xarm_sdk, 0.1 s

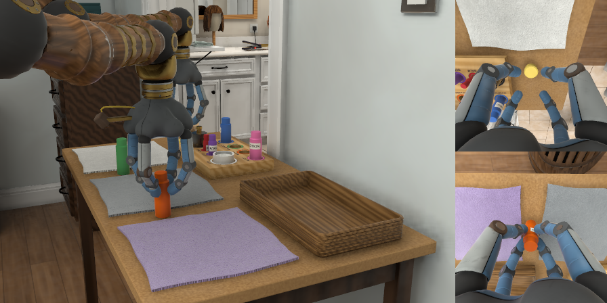R 437 -261 68, 0 0 -100, 70 71 0, 26, tips 0 -23 178, 22 -1 179, 0 23 179, -24 0 178. L 657 235 92, 0 0 -100, -71 70 0, 64, tips 0 42 179, 42 0 179, 0 -42 179, -42 0 179. Base. Camera 161 -1191 408, 40 88 -27, 91 -42 0
right.set_servo_cartesian([437.2, -261.4, 68.0, 179.9, 0.0, 135.2])
right.set_gripper_position(114)
right.move_thumb(0.0, -23.3, 178.3)
right.move_index(22.4, -0.6, 178.6)
right.move_middle(-0.3, 22.5, 178.7)
right.move_ring(-23.5, 0.0, 178.4)
left.set_servo_cartesian([656.8, 234.7, 91.5, 179.8, 0.0, -134.8])
left.set_gripper_position(278)
left.move_thumb(0.0, 41.5, 179.0)
left.move_index(42.1, 0.2, 178.8)
left.move_middle(0.4, -42.0, 179.2)
left.move_ring(-41.6, 0.1, 178.9)
base.move(0.0, 0.0, 0.0)

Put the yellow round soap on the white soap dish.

right.set_servo_cartesian([437.3, -261.2, 67.8, 180.0, 0.0, 135.2])
right.set_gripper_position(51)
right.move_thumb(0.0, -14.2, 173.5)
right.move_index(7.5, 0.4, 170.8)
right.move_middle(-0.4, 7.7, 170.7)
right.move_ring(-8.8, 0.2, 170.6)
left.set_servo_cartesian([656.9, 234.8, 73.0, 179.9, 0.2, -134.8])
left.set_gripper_position(279)
left.move_thumb(0.0, 41.2, 178.7)
left.move_index(42.1, 0.3, 178.8)
left.move_middle(0.4, -41.9, 179.3)
left.move_ring(-41.9, 0.1, 179.0)
base.move(0.0, -0.1, 0.0)
